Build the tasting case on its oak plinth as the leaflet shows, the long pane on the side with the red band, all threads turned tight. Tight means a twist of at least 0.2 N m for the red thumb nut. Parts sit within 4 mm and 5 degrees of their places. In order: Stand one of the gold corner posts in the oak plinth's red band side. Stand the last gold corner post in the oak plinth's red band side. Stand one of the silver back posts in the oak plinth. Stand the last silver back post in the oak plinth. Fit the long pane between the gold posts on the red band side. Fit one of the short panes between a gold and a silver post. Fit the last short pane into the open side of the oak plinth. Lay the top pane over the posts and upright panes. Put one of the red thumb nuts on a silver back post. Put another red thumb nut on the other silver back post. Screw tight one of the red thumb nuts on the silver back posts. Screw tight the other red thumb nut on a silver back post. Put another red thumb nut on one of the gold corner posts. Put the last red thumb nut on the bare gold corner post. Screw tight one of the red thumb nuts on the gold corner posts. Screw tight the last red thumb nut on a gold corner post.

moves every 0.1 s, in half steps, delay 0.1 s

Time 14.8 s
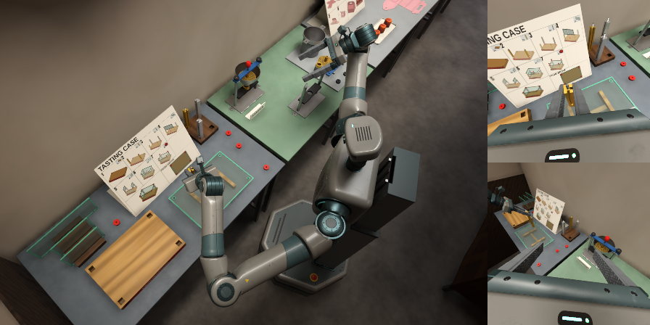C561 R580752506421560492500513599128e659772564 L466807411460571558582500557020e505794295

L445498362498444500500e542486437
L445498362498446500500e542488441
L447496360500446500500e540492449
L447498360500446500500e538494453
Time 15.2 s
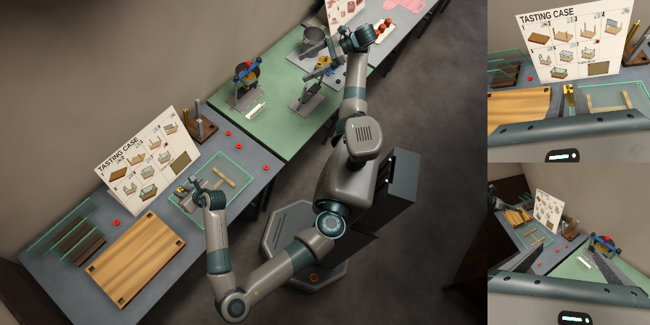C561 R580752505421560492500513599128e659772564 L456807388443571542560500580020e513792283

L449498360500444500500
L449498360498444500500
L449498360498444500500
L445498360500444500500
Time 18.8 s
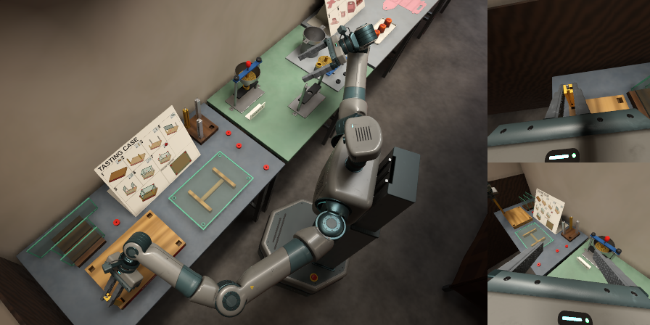C561 R579752505421560492500513599128e659771564 L404815289454571447425500566020e509792289

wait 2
L504498500
L504502504
L504506506
L504508508
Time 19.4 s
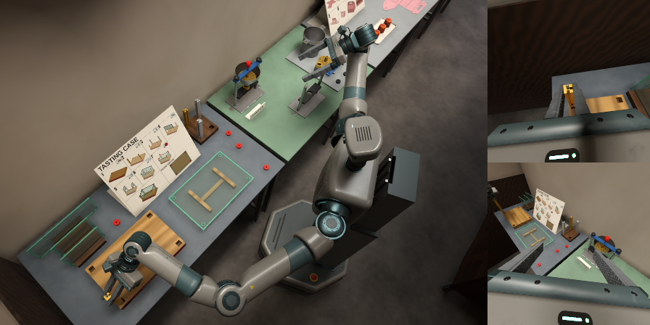C561 R579752505421560492500513599128e659771564 L404815289453571447425500566020e509792289

L504510506
L504510504
L504512502
L502512500
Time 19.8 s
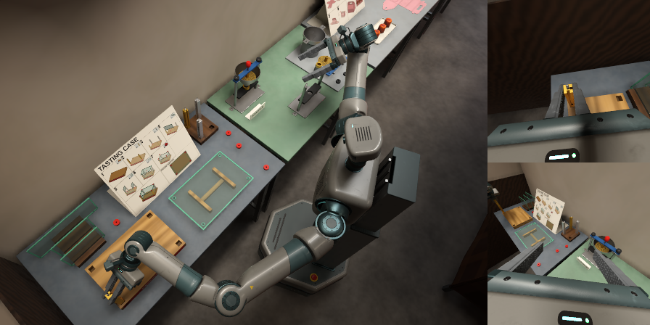C561 R579752505421560492500513599128e659771564 L405817291453571447425500566020e509793289

L502512500
L502512500
L502512500
L502510500
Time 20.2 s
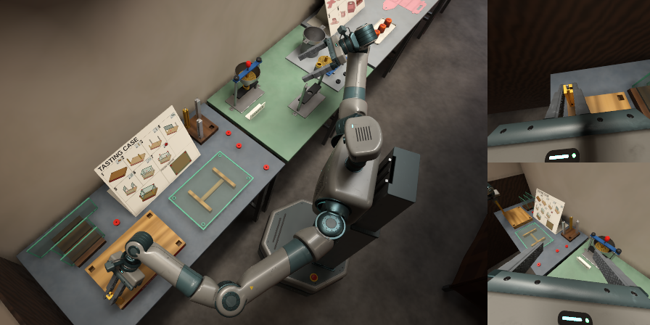C561 R579752505421560492500513599128e659771564 L405820290454571447425500566020e509794289

L502510500
L502512500
L502512500
L502512500
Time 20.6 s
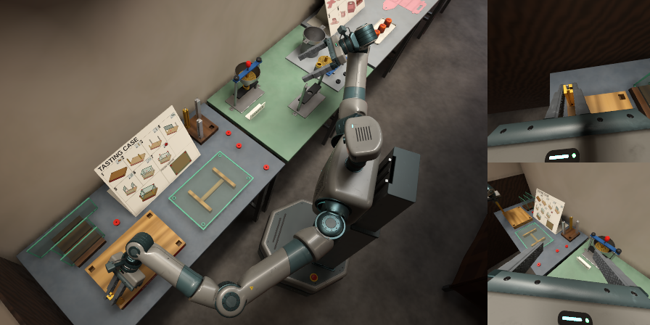C561 R579752505421560492500513599128e659771564 L405822290454571447425500566020e509795288

L502512500
L502512500
L502510500
hold
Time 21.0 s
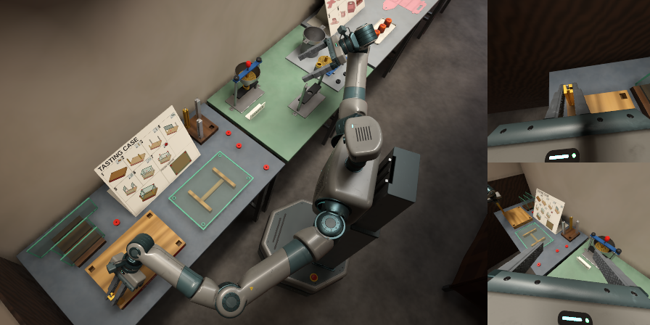C561 R579752505421560492500513599128e659771564 L405825290454571447425500566020e510796288

hold
hold
L502498500
hold
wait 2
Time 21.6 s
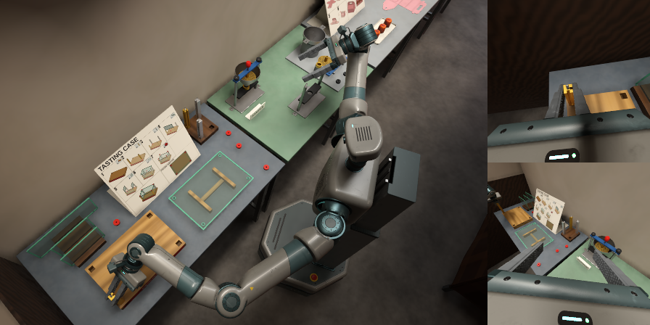C561 R579752505421560492500513599128e659772564 L405825290453571447425500566020e510797288

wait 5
L502498500500500500525
hold
hold
hold
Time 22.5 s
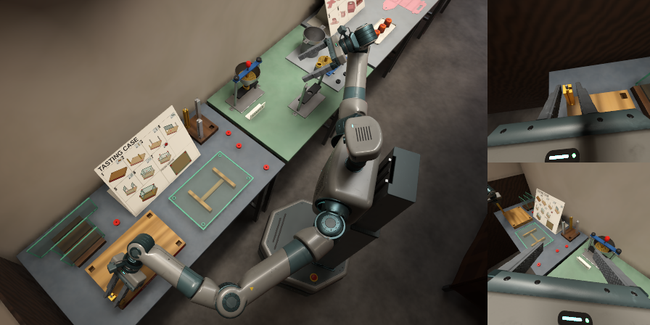C561 R579752505421560492500513599128e659771564 L405825291453571447425500566045e510797288

L506484502
L510456508
L519428519
L523410537500504500500
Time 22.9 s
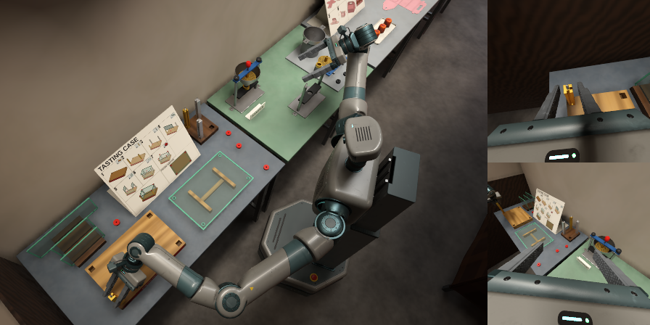C561 R579752505421560492500513599128e659771564 L405823291453571447425500566045e510796288

L528420561500510500500
L531444589500518500500
L534470613500524500500
L534486629500528500500
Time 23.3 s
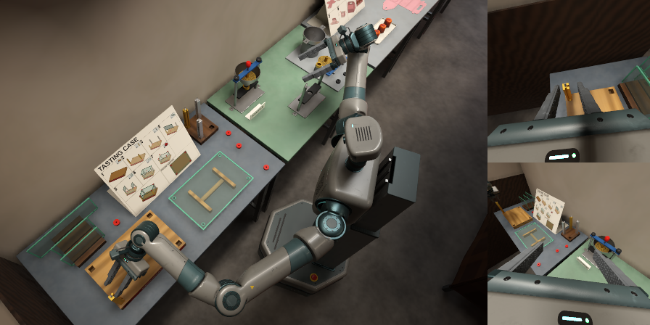C561 R580752505421560492500513599128e659771564 L409810300451571450428500570045e509791289

L536494637500532500500e489496516
Re498500500 L537496639500532500500e489484518
L539494639502532500500e487480522
L539494639502532500500
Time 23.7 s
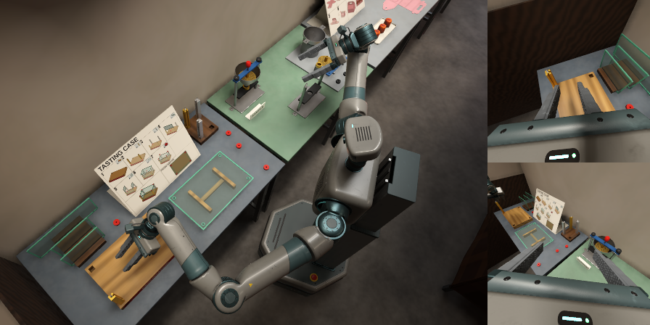C561 R579752505421560492500513599128e659771564 L415809322442570459442500581045e507791291

L539494639502532500500
L537496641500532498500
L537496639500530498500
L539494641500532500500
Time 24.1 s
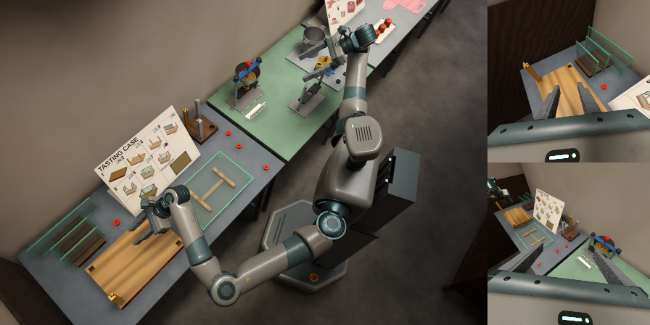C561 R580752505421560492500513599128e659771564 L421808346435570470458500591045e504789297

L539494639502532500500e478478551
L541494639502532500500e478472555
L538494637502532500500e478472559
L541494639500532500500e476486567
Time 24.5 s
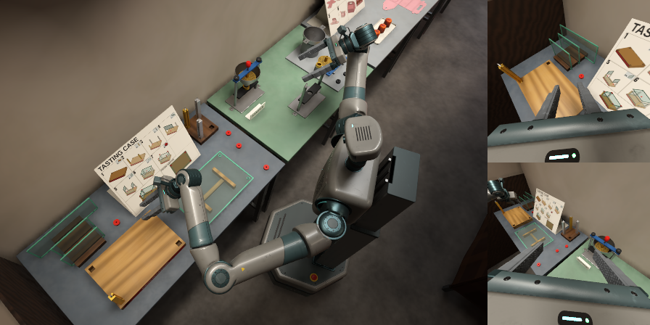C561 R579752506421560492500513599128e659771564 L427807370431570482475500597045e500787306

L539494639500532500500e476492571
L541494639500532500500e476498577
L541494639502532500500
L541494639502532500500
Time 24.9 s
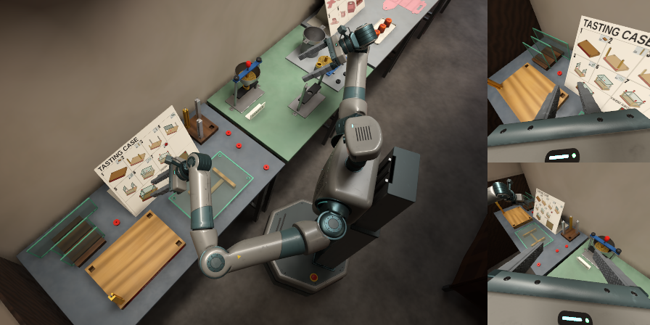C561 R579752506421560492500513599128e659771564 L433806394429570495494500600045e496785318

L541494639502532500500
L541494639500532500500
L543494639500532500500
L543494639500532500500
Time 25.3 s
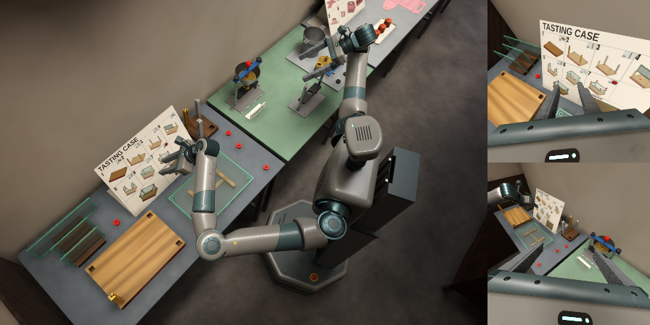C561 R580752506421560492500513599128e659771564 L440806418430571509512500599045e493784332

L542494637502532500500
L542494637502532500500e499490584
L542494637502532500500e501490586
Re500500500 L542492637500532500500e505492590
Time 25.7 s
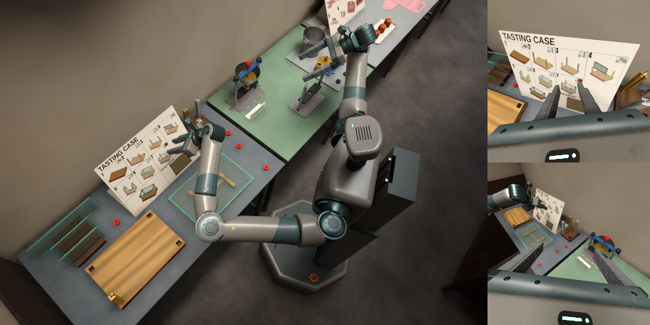C561 R580752506421560492500513599128e659771564 L447805442433571521530500595045e492784347

L544492637500532500500e509494592
L544494637502532502500e511502592
L542492637502532502500e515498592
L542492633502532502500
